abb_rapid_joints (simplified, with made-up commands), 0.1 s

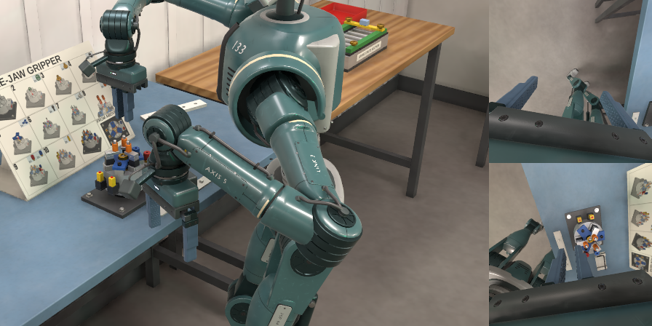R joints 105 21 -94 108 -77 87 31, 377 -28 256, -1 -1 -100, 82 -57 0, 17. L joints -44 66 65 135 91 -115 61, 231 420 237, -1 -1 -100, 58 -82 0, 110. Torso joints 479. Base. Camera 128 1432 945, -2 -87 -48, -100 0 3
T_ROB_R: MoveAbsJ [104.5,21.3,-94.5,108.1,-76.5,87.3,30.6], v10, fine, tool0;
T_ROB_R: g_MoveTo 17.0;
T_ROB_L: MoveAbsJ [-44.2,65.8,65.1,135.4,91.1,-115.2,60.8], v10, fine, tool0;
T_ROB_L: g_MoveTo 110.0;
Set_torso [479.4];
Set_base [0.0,0.0,0.0];

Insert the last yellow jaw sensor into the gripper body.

Stop;
